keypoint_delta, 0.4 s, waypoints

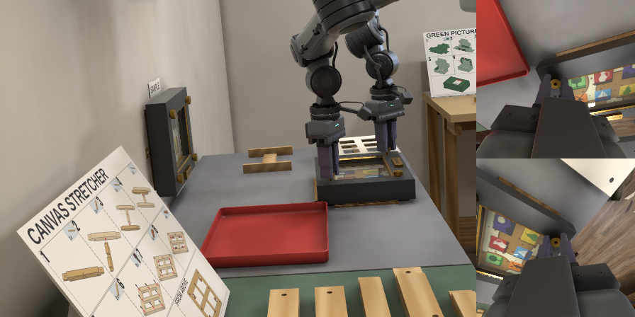R 342 394 1747, 0 100 0, 81 0 59, 20. L 170 393 1540, 0 100 0, 53 0 85, 21. Base. Camera 1349, -2 22 98, 100 10 0

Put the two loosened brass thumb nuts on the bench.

R495487503515499513485499486 L501487497490499482509499519 B500500500
